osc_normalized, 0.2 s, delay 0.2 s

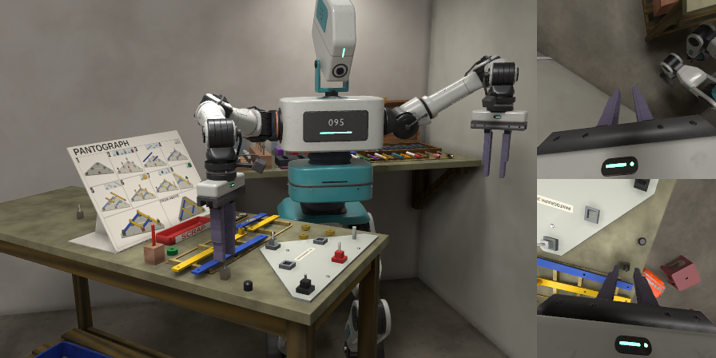R 625 -334 62, 0 0 -100, 90 -44 0, 34. L 379 390 167, 0 0 -100, -63 -78 0, 27. Base. Camera 1586 -280 435, -98 5 -22, 5 100 -2

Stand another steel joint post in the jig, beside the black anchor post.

[0.000, 0.002, -0.090, 0.000, 0.000, 0.000, 0.47, 0.000, 0.000, 0.000, 0.000, 0.000, 0.000, 0.58, 0.000, 0.000, 0.000]
